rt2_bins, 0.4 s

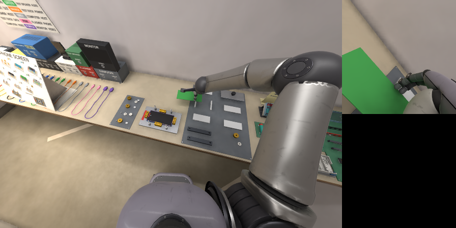R 583 -123 82, 1 0 -100, 99 -17 1, 54, tips 11 7 105, 20 72 106, 6 75 105, -8 36 47. Base. Head 2 58. Camera 120 1 599, 53 2 -85, 4 -100 0

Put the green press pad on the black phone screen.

0 98 166 131 128 128 125 130 128 128 128 128 128 128 128 128 128 128 128 128 128 128 128 128 128
